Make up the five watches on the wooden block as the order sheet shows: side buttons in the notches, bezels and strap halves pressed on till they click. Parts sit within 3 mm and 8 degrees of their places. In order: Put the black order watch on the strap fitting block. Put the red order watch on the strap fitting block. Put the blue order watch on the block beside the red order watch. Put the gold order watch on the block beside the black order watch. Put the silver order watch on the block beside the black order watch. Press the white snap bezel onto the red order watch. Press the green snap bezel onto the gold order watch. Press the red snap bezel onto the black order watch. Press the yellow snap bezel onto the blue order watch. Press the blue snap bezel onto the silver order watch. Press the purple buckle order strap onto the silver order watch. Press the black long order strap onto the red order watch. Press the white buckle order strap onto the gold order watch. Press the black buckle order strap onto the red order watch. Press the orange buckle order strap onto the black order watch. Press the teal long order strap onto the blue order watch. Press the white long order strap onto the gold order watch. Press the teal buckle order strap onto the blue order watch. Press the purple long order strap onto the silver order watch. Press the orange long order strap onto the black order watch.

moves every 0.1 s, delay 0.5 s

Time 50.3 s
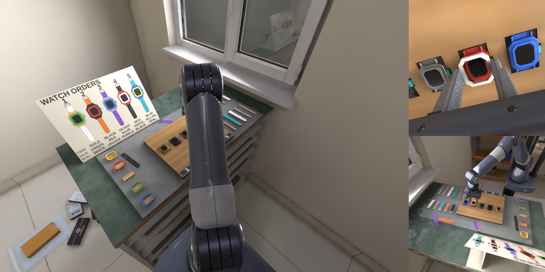C546 R490654417500600500570500571039e499555344 E457546

R500496499
R500495499
hold
hold
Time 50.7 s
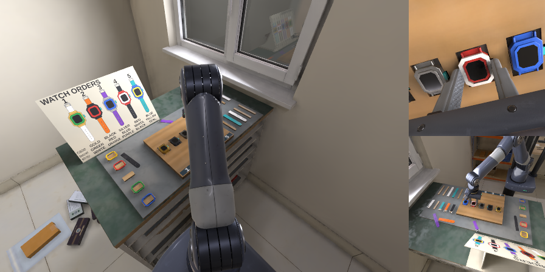C546 R490657417501600500570500571039e499556345 E457546

hold
R500501500
R500503500500501500500
hold
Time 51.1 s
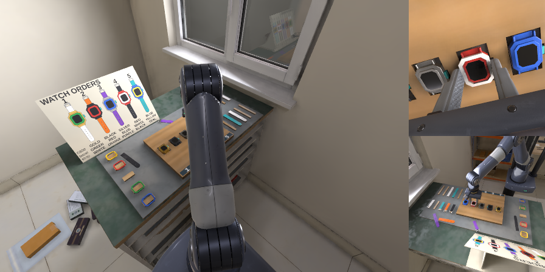C546 R490656417500600500570500571039e499555344 E457546

hold
hold
R500499499500500500514
R500499499500500500513
hold
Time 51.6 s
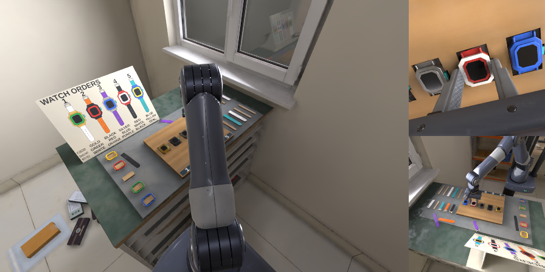C546 R490657417500600500571500571039e499556344 E457546

hold
hold
hold
R498490495500498500500
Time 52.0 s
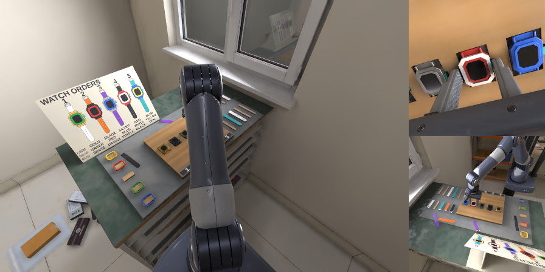C546 R490657417500600500571500571049e499556344 E457546

R493481488500494500500
R483484472500487500500
R473494456500481500500
R467499448500476500500
R467499448500472500500
R467499448500470501500
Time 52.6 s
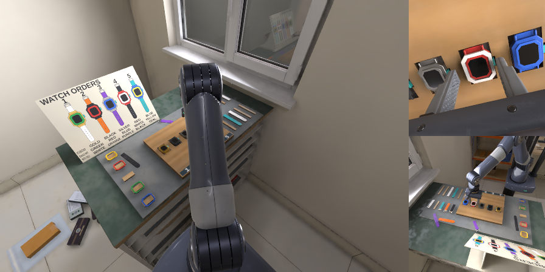C546 R489654416500600500569500572052e498555343 E457546

R467499448499469501500
R468499449499468500500
R468500449499467500500
R467500448500467501500
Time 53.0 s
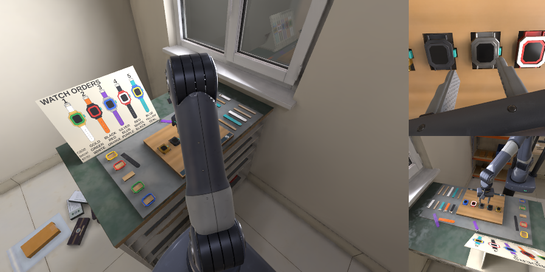C546 R477652398501600500544499590052e494545332 E457546

R468499449500469501500
R468499450499471500500
R468499450499472500500
R471500454499476500500
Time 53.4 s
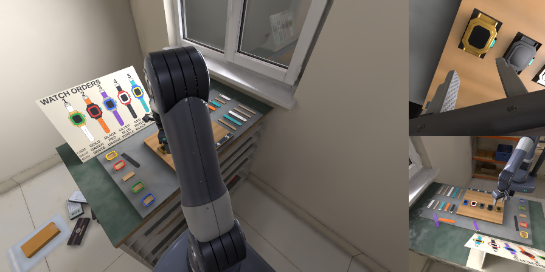C546 R462652375501600500497500600052e489538319 E457546

R475500461499481501500
R480501469499486501500
R485502477500491501500
R492502488500496500500
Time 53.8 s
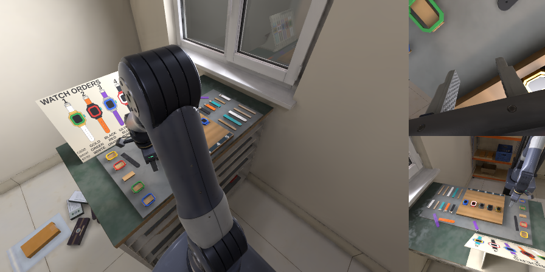C546 R447652353501600500452500588052e485534307 E457546

R498501496499499500500
hold
hold
hold
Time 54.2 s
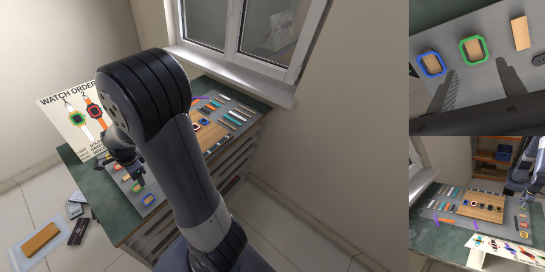C546 R437652338500600500430500572052e482532300 E457546

hold
R501500501
R502500502
hold
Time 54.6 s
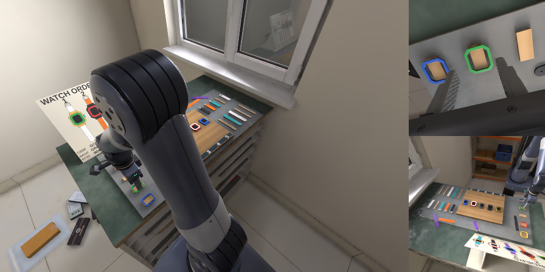C546 R436653336500600500429500570052e480532299 E457546

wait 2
R499507500501500500500
R498515501
R499518501
R500515500
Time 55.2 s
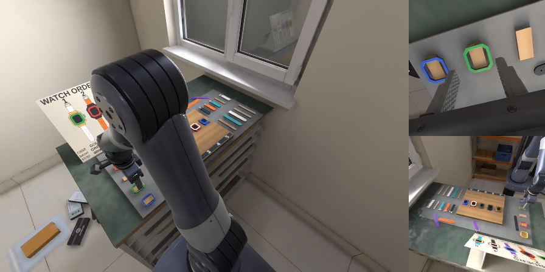C546 R436653336500600500429500570052e481532299 E457546

R501511500
R501507500
R501504500
hold
hold
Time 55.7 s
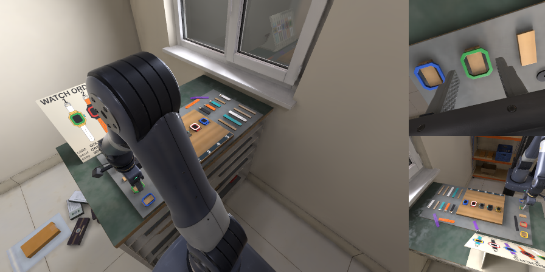C546 R435658336500600500429500570052e477534302 E457546

hold
R500499500500499500479
hold
hold
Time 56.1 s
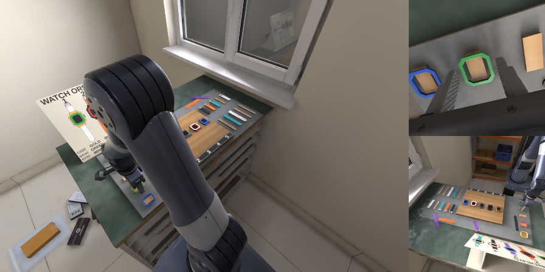C546 R435662336500600500429500570052e475536304 E457546

hold
hold
hold
hold
hold
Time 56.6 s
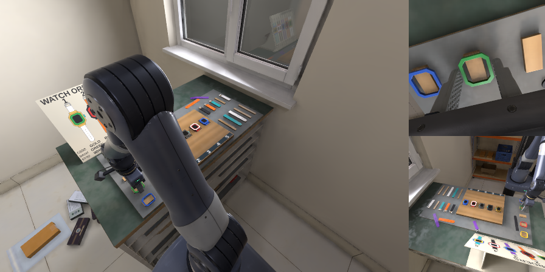C546 R435662336500600500428500570040e475536304 E457546

R502485503500505500500
R505472508500512500500
R512475524500525500500
R518486539500538500500
R520493545500544500500
R519498544500545500500
R518500542500544500500
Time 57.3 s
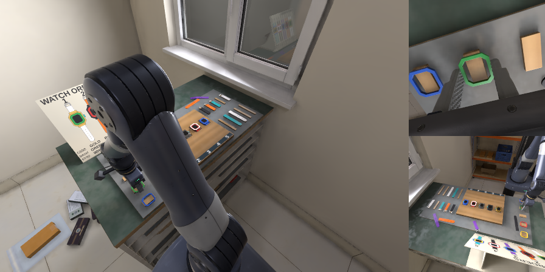C546 R435659337500600501430500572039e477535303 E457546

R518500542500544500500
R520500543500543500500
R519500543500540500500
R516504536501533500500
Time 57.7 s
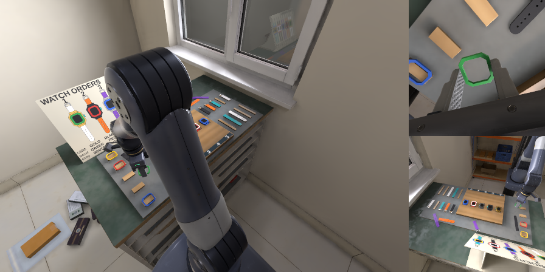C546 R442652351500600500474500597039e482534306 E457546

R513507528501524500500
R507505514500512500500
R502502504
hold
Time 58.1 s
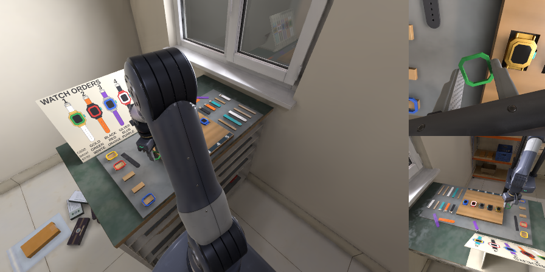C546 R450652370499600499540501592039e484537316 E457546

hold
hold
R501499499
hold
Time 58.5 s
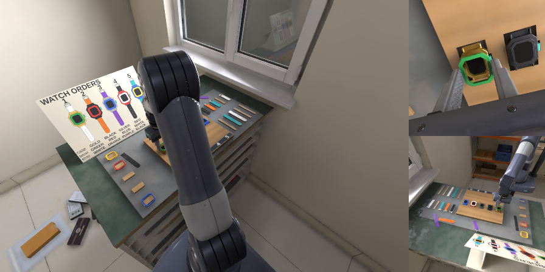C546 R456654382499600500570501571039e485541323 E457546

R501498498
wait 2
R500500500
hold
R500502500501500499500
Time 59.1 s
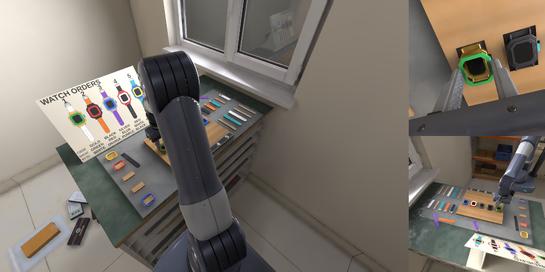C546 R456654382499600500570501571039e485541323 E457546

R500505500
R499508500
R499510500
R500508499
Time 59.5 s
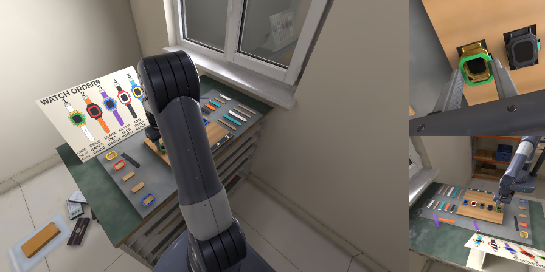C546 R456654382499600500570501571039e485541323 E457546

R501504499
R501502499
R501498499
R501496499
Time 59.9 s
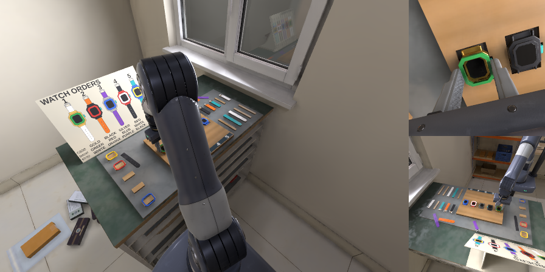C546 R455657382500600501570500571039e484542324 E457546

hold
hold
hold
hold
R500499500
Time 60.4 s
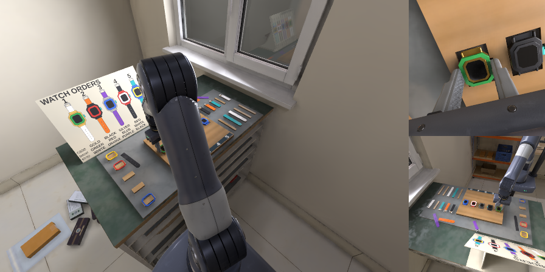C546 R455657382500600500570500571039e484543325 E457546

hold
hold
hold
R500501500
R500503500
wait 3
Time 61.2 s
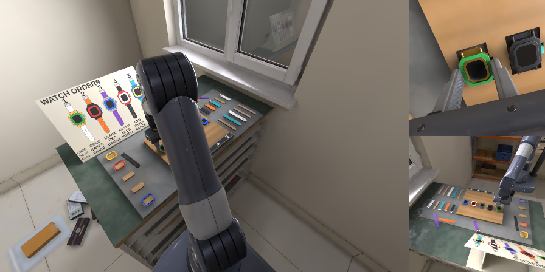C546 R455656382500600501570500571039e484542324 E457546

R501500499500500500514
R501500500500500500513
hold
hold
hold
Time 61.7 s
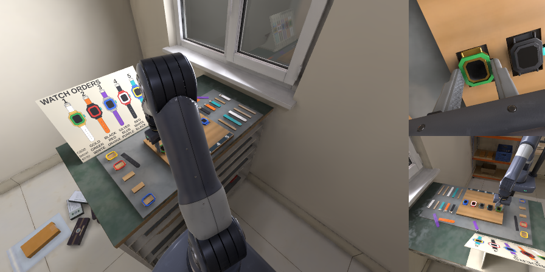C546 R455657382500600500570500571039e483543325 E457546

hold
R500489499500499500500
R496481497500496500500
R481485490500485500500
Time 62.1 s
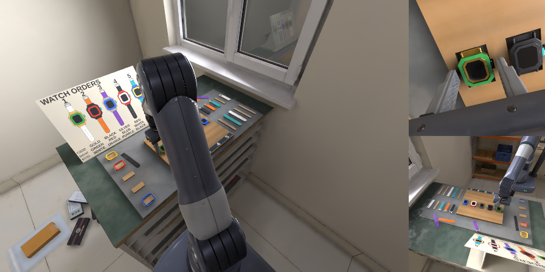C546 R455657382500600500570500571052e483543325 E457546

R466495484500472500500
R461499482500464500500
R464500483500462500500
R465500484499461501500
R467499484499462501500
R468499485500462501500
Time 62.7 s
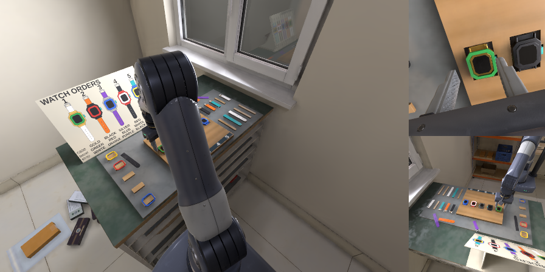C546 R451652380500600500562500578052e483541322 E457546

R466500484500461500500
R465500484500462500500
R465500484500464500500
R470501486500472501500
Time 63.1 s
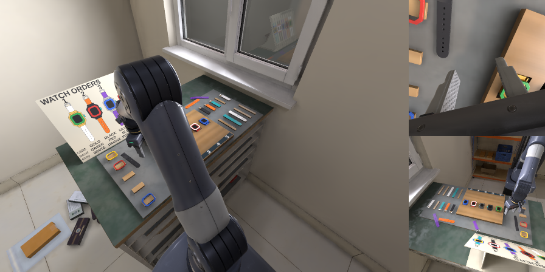C546 R435652373500600500510500599052e476542319 E457546

R477502489500480501500
R488501494500490501500
R497500498500497500500
hold
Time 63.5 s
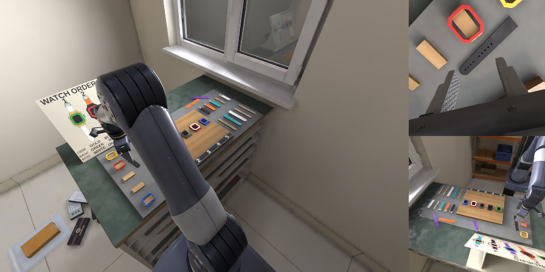C546 R420652367501600500455500589052e468545317 E457546

hold
hold
hold
hold
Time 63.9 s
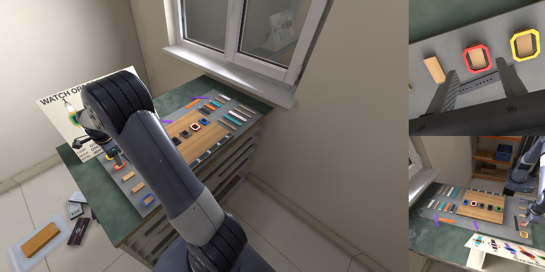C546 R409653362500600500429500570052e463547316 E457546

R502499500
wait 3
R500511500
R500522500501500500500
R501522499
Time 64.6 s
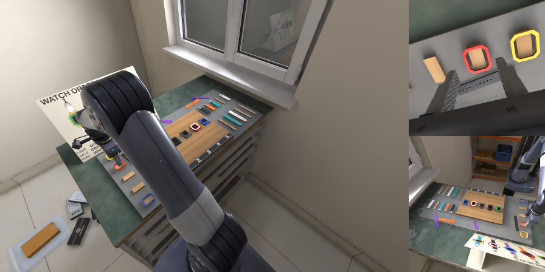C546 R409653362501600500429500570052e463547316 E457546

R501514499
R501507500
hold
hold
hold
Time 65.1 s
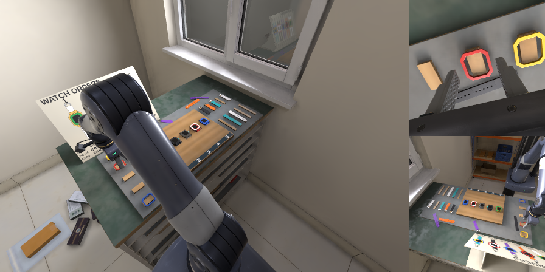C546 R409659362501600501429500570052e461549317 E457546

R501499499500500500479
hold
hold
hold
hold
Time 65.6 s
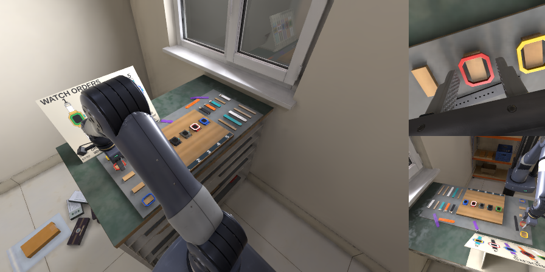C546 R409662362501600501429500570052e459551318 E457546

hold
hold
R501499500500500500490
hold
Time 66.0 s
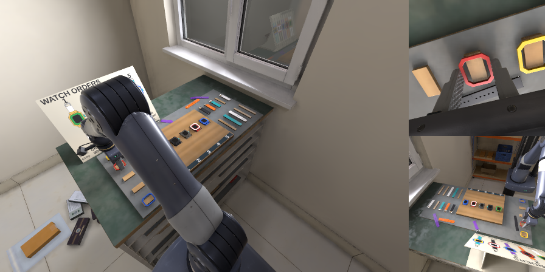C546 R409662362501600501429500570039e459551318 E457546

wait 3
R503487501500503500500
R507475503500507500500
R524474512500518501500
R541482522500529500500
R549491527500536500500
R551497528500540500500
R549499527500541500500
R549500527499541499500
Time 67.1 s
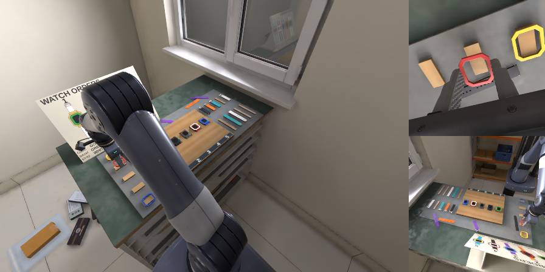C546 R411655363501600501435500576039e462549317 E457546

R549500526499541499500
R548499526500539500500
R546499526501535500500
R542500523500530499500
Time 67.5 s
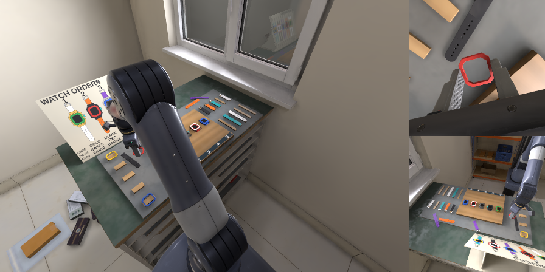C546 R432652375500600500485500599039e473544320 E457546

R535504519500524499500
R525507513501516500500
R513505506501507500500
R504501501500502500500
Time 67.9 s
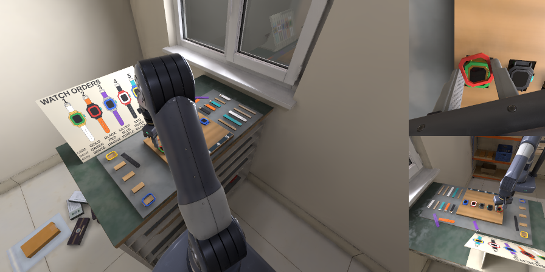C546 R453652386499600499544501590039e482543325 E457546

hold
hold
hold
hold
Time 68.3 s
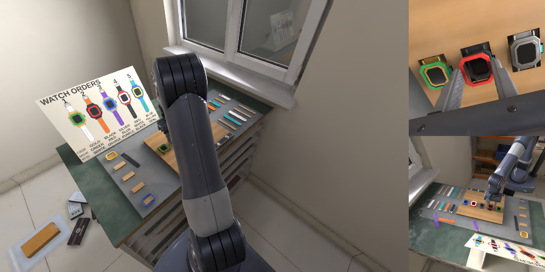C546 R467654394500600500570501572039e489544329 E457546

hold
R500500499
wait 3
R500503499500500499500
R500507499
R500509500
R501508500501500500500
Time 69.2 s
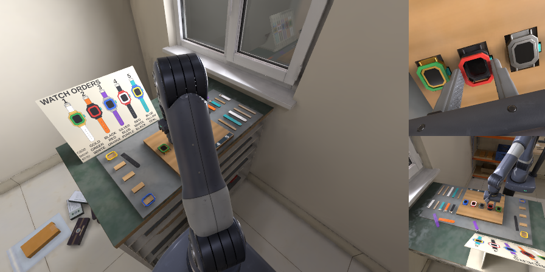C546 R467654394500600499570501572039e489545330 E457546

R501505499
hold
R501500499
R501497500
R500496500
